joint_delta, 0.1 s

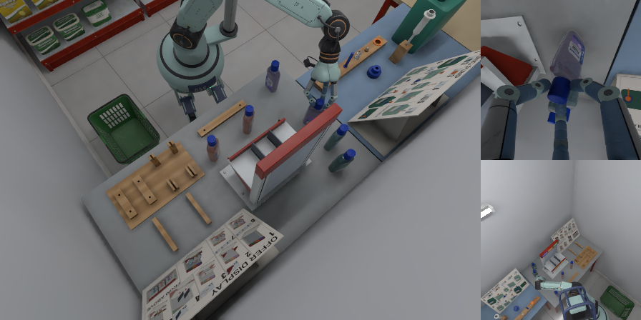R joints -45 16 84 -42 62 -9, 496 301 146, 47 -18 -87, 35 94 0, 32, tips 0 -26 147, 21 12 147, -19 11 146. Torso joints 86. Base. Camera 854 -183 975, -31 15 -94, 41 91 1

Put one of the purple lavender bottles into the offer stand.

R500500500500500500482t500507498i491495496m508495497 B500500500
